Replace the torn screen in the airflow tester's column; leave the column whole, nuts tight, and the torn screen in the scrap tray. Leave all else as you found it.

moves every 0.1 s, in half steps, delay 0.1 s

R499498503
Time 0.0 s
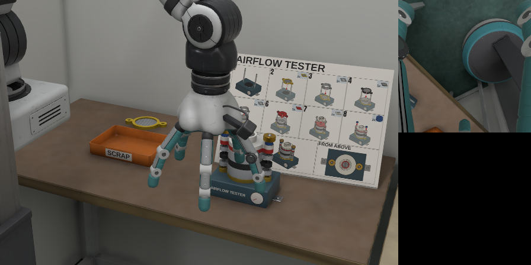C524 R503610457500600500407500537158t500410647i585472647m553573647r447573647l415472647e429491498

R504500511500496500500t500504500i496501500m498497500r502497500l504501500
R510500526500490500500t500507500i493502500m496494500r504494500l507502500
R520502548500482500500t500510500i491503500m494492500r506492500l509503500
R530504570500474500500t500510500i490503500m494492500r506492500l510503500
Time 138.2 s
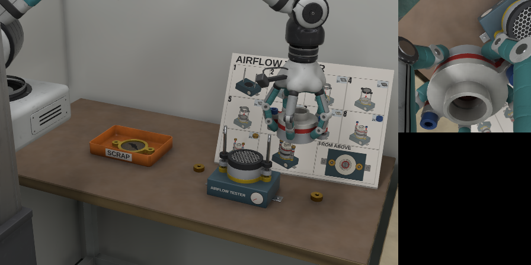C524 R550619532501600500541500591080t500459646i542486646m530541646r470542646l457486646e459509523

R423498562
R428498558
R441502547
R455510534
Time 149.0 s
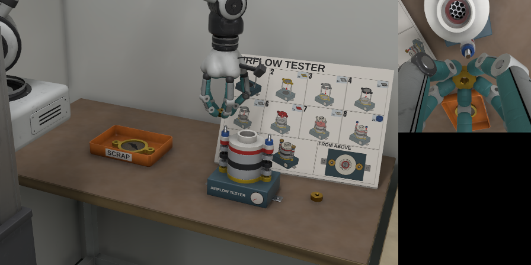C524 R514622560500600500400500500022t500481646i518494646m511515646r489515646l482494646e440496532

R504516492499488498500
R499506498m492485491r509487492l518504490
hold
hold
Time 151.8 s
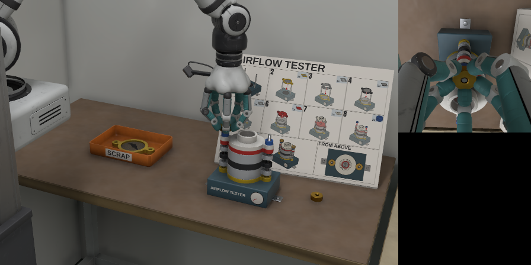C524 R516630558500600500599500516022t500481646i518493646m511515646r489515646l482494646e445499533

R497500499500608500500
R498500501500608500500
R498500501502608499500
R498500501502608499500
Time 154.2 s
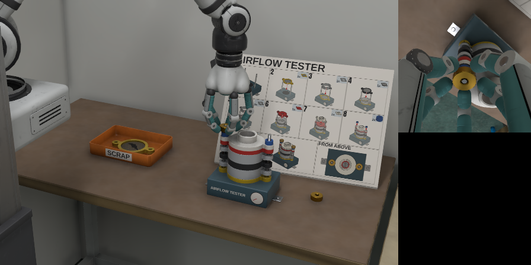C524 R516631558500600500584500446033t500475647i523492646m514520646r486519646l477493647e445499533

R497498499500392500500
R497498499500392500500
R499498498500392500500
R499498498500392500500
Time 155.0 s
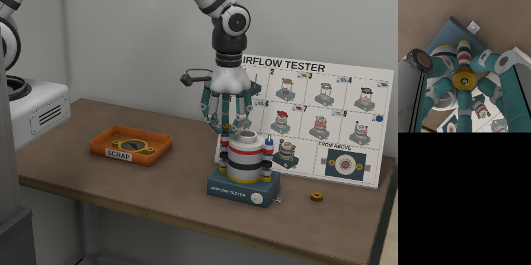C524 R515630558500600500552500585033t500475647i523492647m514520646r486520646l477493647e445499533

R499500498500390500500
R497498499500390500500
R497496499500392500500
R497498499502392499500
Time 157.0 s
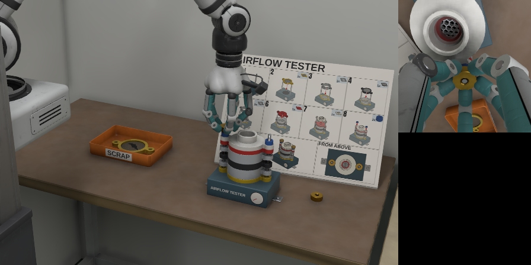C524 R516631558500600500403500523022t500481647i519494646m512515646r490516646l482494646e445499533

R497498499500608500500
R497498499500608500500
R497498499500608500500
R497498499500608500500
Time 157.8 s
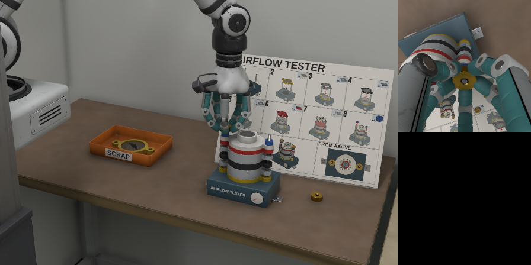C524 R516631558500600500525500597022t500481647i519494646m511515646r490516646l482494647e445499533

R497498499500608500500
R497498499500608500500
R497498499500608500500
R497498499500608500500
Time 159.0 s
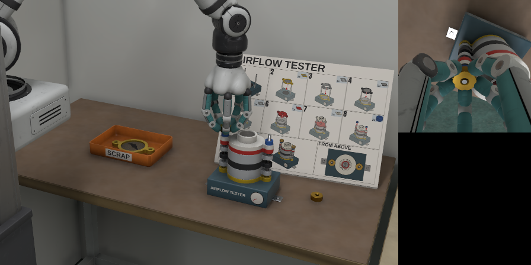C524 R516631558500600500548500412022t500481646i519495646m511515646r489516646l482494647e445499533

R498498501500608500500i485503492m491489492r507486491
R497498499499608498500
R497498499499608498500t500508496i488502494m493491494r505489494l512504494
R498498501500608500500t500503498i495501498m497497498r502496498l505502498
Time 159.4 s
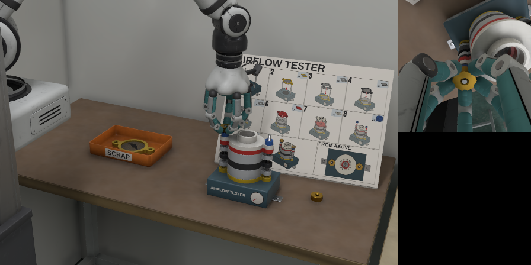C524 R516631558500600500471500404022t500481647i519494646m511515646r489515646l482494647e445499533

R498498501500602500500t500499500i500501500m500500501r500501500l499500500
R497498499500538500500i501500500m500501500
R497498499500454500500m500501500r499500500
R497498499500404500500t500499500i501500500r499500500l499500500
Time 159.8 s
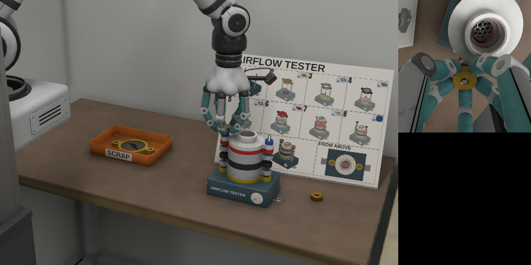C524 R516631558500600500422500437025t500479647i520494647m512517647r489517647l480494647e445499533

R498498501500392500500t500497500i502499500m502502500r498502500l498500500
R499498498500392500500t500496499i503498499m503502499r498503499l497499499
R499498498500392500500t500497500m503502499r499502500l497499500
R499498498500392500500t500499500i501499500m501501500r499502500
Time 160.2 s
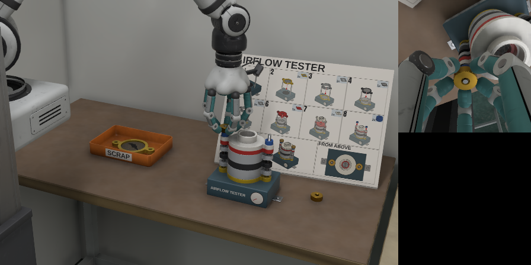C524 R516631558500600500485500401030t500477647i522494647m513519647r487518646l479493647e445499533

R497498499500392500500
R497498499500392500500
R497498499500392500500
R499498498500390500500
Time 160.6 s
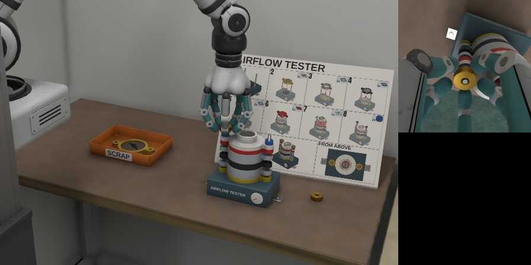C524 R515631558500600500560500420033t500476647i523493647m514520646r486520646l477493647e445499533

R500498500500390500500
R500498500501392502500
R497498499501392502500
R497498499500392500500
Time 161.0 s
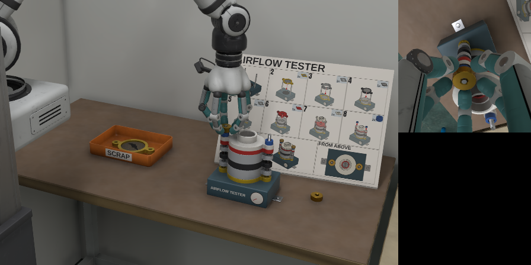C524 R516631558500600500599500487033t500476647i523493647m514520646r486520646l477493647e445499533

R497498499500392500500
R499498498500392500500
R499498498502392499500
R499498498502392499500
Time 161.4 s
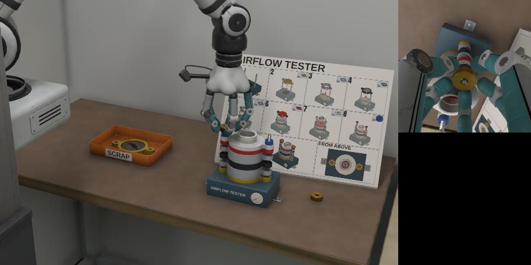C524 R516631558500600500578500562033t500476647i523493647m514520646r486520646l477493647e445499533

R497498499500392500500
R497500499500392500500
R498500501500392500500
R499498498500392500500
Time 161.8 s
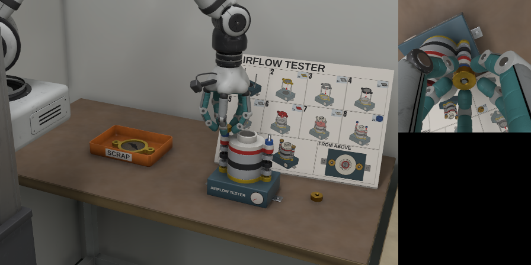C524 R515631558500600500510500599033t500476647i523493647m514520646r486520646l477493647e445499533

R499498498500392500500
R497498499500392500500
R497498499500392500500
R497498499502392499500
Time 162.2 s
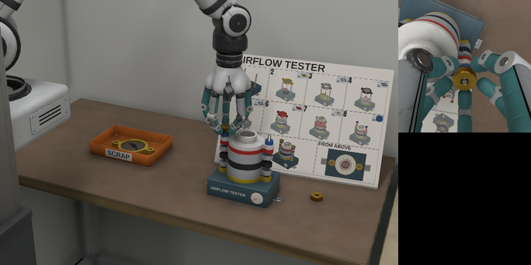C524 R516631558499600500436500577033t500476647i523493647m514520646r486520646l477493647e445499533

R499498498502392499500t500504500i496501500m498497500r501497500l504501500
R499498498500392500500t500505500i495501500m497496500r502496500l505502500
R497498499500412500500t500505500i495501500m497496500l505502500
R498498501500454500500t500505500i495502500m497496500r503496500l506502500
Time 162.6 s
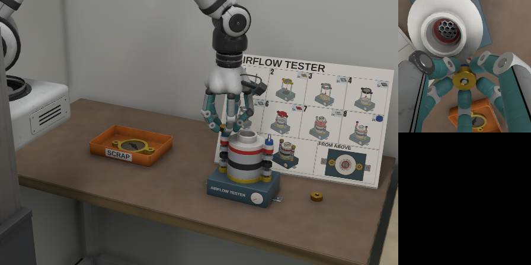C524 R516631558500600500400500508028t500478647i521493647m513518647r487518646l479493647e445499533

Rt500500499i499500500m500499500r503496500l501500499
Rt500503498i495501498m498496498r502498498l505502497
R497500499502500499500t500507496i489502494m494491494r506493495l510504494
Rt500512495i484504491m491487492r509489492l515506492
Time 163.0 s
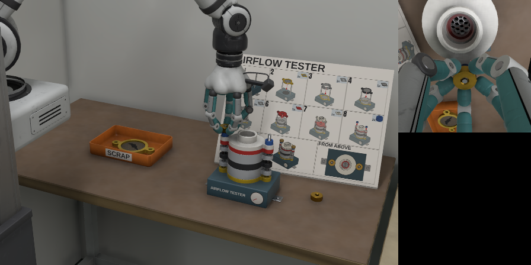C524 R516631558499600500401499488025t500479647i520494648m512517647r488516647l481493647e445499533

Rt500512494i483504490m491487491r509489492l516506491
R497498499500520500500i484504491r509489492
R497498499500562500500
R497498499500594500500
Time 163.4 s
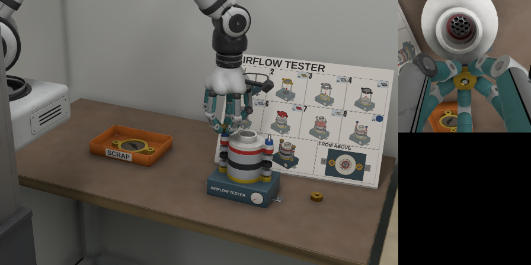C524 R516631558500600500400500493022t500481646i518495647m511515646r488515646l482494647e445499533

R497498499500606500500m490488492l515505492
R497498499500608500500
R497498499500608500500
R497498499500608500500
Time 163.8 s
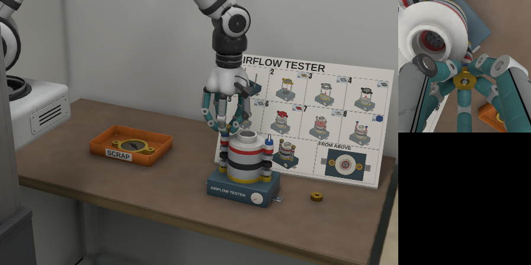C524 R516631558500600500421500562022t500481646i518495647m511515646r488515646l482494647e445499533

R497498499500608500500
R497498499500610500500
R497498499500610500500
R497498499500608500500
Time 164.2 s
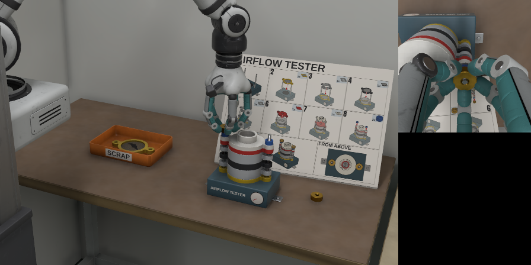C524 R516631558500600500489500599022t500481646i518495646m511516646r488515646l482494647e445499533

R497498499500608500500
R497498499500608500500
R498498501500608500500
R498498501500608500500
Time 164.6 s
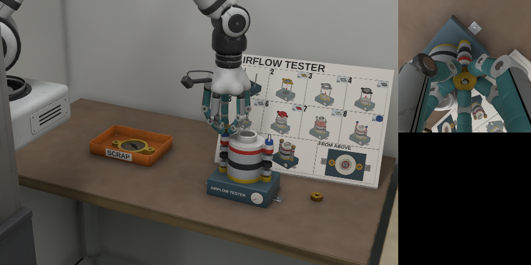C524 R516631558500600500564500577022t500481646i518495646m511516646r488515646l482494647e445499533

R497498499500608500500
R497498499502608499500
R498498501502608499500
R498498501500608500500
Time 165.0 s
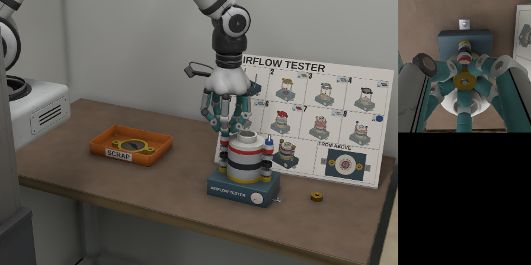C524 R516631558500600500600500509022t500481646i518495646m511516646r488515646l482494647e445499533

R498498501500610500500
R498498501500610500500
R497498499500608500500t500510495l515504492
R499498498500608500500
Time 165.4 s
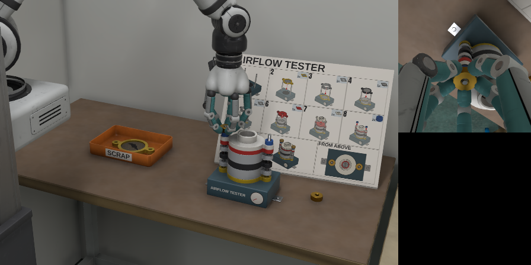C524 R516631558500600500575500434022t500481646i518495646m511516646r488515646l482495647e445499533

R497498499500608500500
R497498499499608498500
R497498499499608498500
R497498499500608500500
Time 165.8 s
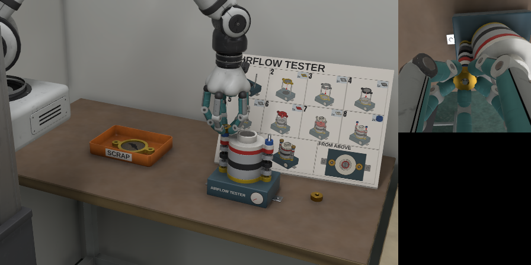C524 R516631558500600500506500400022t500481646i518495646m511516646r488515646l482494647e445499533

R497498499500608500500t500507496i488502494m493491494r507492495l511503494
R497498499500608500500t500502499i496501499m498497499r502498499l503501499
R497496499500594500500t500499500i501500500m500501500r500501500l499500500
R499496498500520500500m500501500r499501500
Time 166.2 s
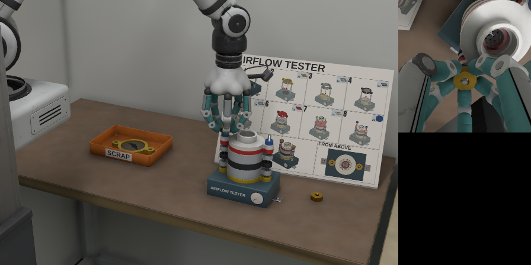C524 R516631558500600500433500426023t500480646i519494647m512516646r488516646l482494647e445499533

R499498498500440500500
R497496499500400500500t500499499i500500499m500501499r499501499l499500499
R497496499500392500500t500497499i503498499m502502499r498502499l497500499
R497496499502392499500t500496500m503503500
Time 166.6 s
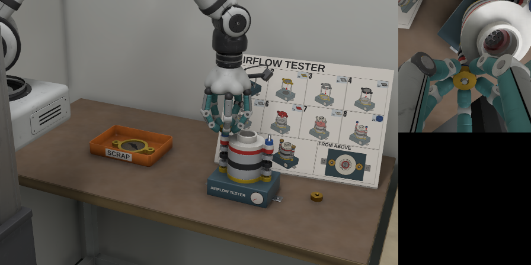C524 R516631558500600500451500413027t500479647i521495647m512518647r487517646l480493647e445499533

R497498499502392499500t500498500m502502500r499501500
R499498498500392500500r500501501l498499501
R499498498500392500500
R500498500500392500500i500500501r500501501
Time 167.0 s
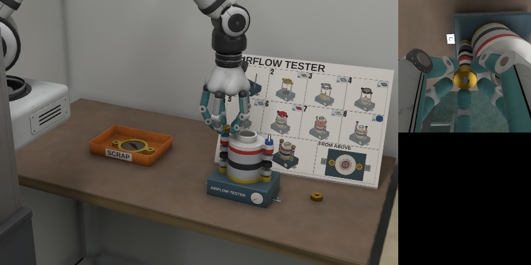C524 R515631558500600500528500404032t500476646i523493646m514520646r486519646l478493646e445499533

R497498499500392500500t500499501l499500500
R497498499500392500500
R497498499500392500500
R500498500500392500500
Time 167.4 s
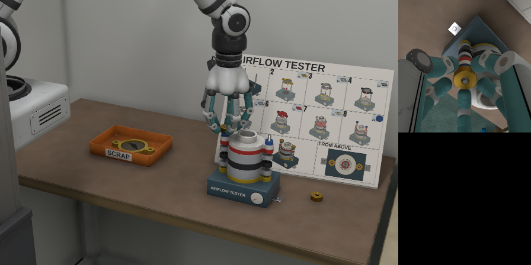C524 R515631558500600500588500453033t500475647i523493647m514520646r486520646l477493647e445499533

R500500500500392500500
R497500499500392500500
R497498499500392500500
R497496499500392500500
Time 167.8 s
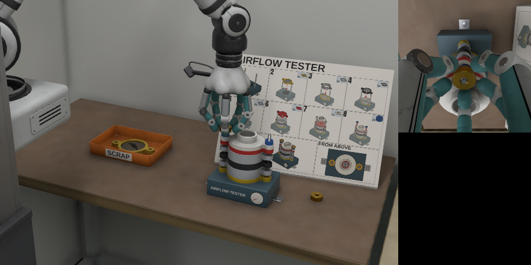C524 R516631558500600500595500530033t500475647i523493647m514520646r486520646l476493647e445499533

R499498498500392500500
R499498498500392500500
R497498499500392500500
R497498499500392500500
